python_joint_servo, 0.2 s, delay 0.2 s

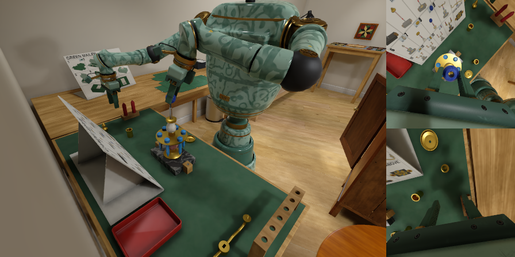R joints 51 45 -39 77 97 -118 -124, 526 -397 134, 2 -1 -100, 0 -100 1, 54. L joints 87 24 -77 105 107 -99 -131, 469 8 286, 17 -29 -94, -87 -50 0, 35. Torso joints 353. Base. Camera 830 487 546, -59 -60 -54, -73 69 3
right.servo_j([0.894, 0.791, -0.681, 1.347, 1.684, -2.063, -2.166])
right.gripper.move(0.054)
left.servo_j([1.511, 0.419, -1.341, 1.834, 1.873, -1.725, -2.282])
left.gripper.move(0.035)
torso.move(0.353)
base.move(0.000, 0.000, 0.000)

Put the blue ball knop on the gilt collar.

left.servo_j([1.483, 0.418, -1.345, 1.838, 1.833, -1.707, -2.289])
left.gripper.move(0.025)
